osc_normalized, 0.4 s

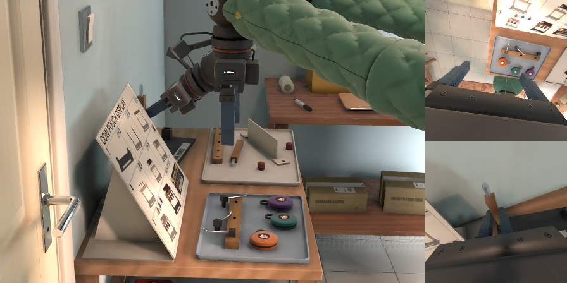R 905 -28 138, 81 -8 -58, -9 -100 1, 14. L 682 375 247, 0 0 -100, 0 -100 0, 110. Camera 597 1504 611, 10 -94 -33, -99 -10 1

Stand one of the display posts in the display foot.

[0.009, -0.003, -0.018, 0.012, -0.014, -0.001, 1.00, 0.000, 0.000, 0.000, 0.000, 0.000, 0.000, -1.00]
